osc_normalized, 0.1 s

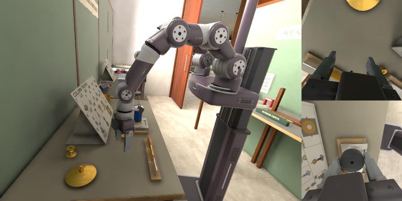R 478 -56 212, 1 -1 -100, -94 -34 -1, 57. L 483 333 100, 0 0 -100, 60 -80 0, 76. Base. Camera 390 859 484, -1 -94 -33, -99 -3 11

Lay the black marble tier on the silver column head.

[-0.025, 0.072, 0.050, 0.006, -0.003, -0.049, -0.01, 0.000, 0.000, 0.000, 0.000, 0.000, 0.000, -0.61, 0.000, 0.000, 0.000]
